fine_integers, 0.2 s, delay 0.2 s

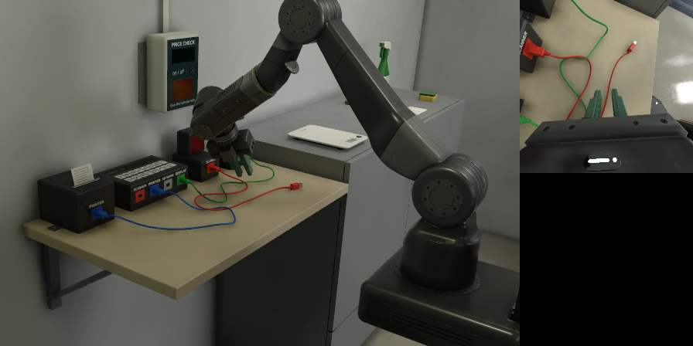R 633 -150 81, -12 -52 -85, -93 -25 29, 19. Camera -220 1129 616, 50 -80 -33, -84 -55 5
63278,-15030,8119,21263,-15114,2816,1873

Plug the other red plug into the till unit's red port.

60764,-22785,7930,18531,-17553,1057,1872
